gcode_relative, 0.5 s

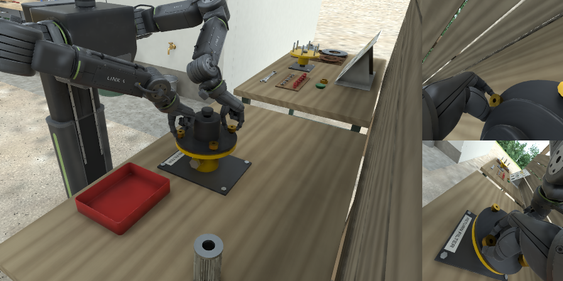R 451 -53 138, 0 0 -100, 22 98 0, 11, tips 14 23 104, 14 56 105, 5 38 53, -8 35 47, -18 35 43. L 565 62 138, 0 0 -100, -87 -49 0, 11, tips 12 -23 104, 12 -56 105, 6 -37 53, -8 -35 47, -18 -35 42. Base. Camera 906 -682 572, -42 75 -51, 86 51 4

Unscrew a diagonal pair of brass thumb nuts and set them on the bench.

T1 G91 G1 X-0.8 Y0.1 Z-0.8 A-0.2 B0.0 C-38.0 S14.8
T1 M100 (thumb) 0.1 -18.4 4.8
T1 M100 (index) -0.8 17.8 4.8
T2 G91 G1 X0.6 Y-0.7 Z-0.2 A-0.3 B0.3 C-38.1 S14.8
T2 M100 (thumb) -4.5 17.2 4.5
T2 M100 (index) -1.5 -17.0 5.0
T2 M100 (ring) 0.1 1.2 1.1
T2 M100 (little) -0.3 1.1 1.2
